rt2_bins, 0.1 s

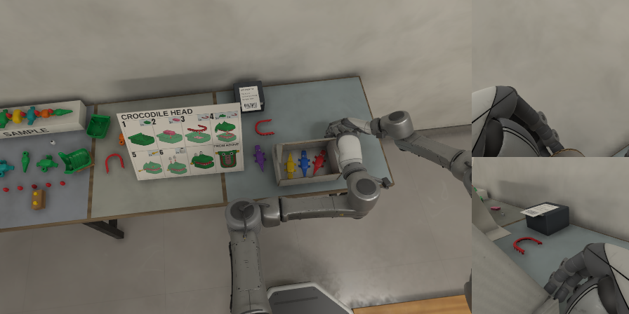R 743 -176 72, -30 54 -79, 87 49 0, 60, tips 12 12 134, 25 89 136, 7 89 135, -11 90 131. L 671 -122 263, 62 0 -79, -79 1 -62, 7, tips 17 -39 134, 25 -62 136, 6 -63 136, -11 -64 131. Base. Camera 253 254 1209, 39 -3 -92, -13 -99 -2

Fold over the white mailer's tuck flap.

0 128 128 128 128 128 128 106 128 128 128 128 128 128 128 128 128 128 128 128 128 128 128 128 128 128 255 128 127 128 128 129 128 128 129 128 128 129 128 128 128 128
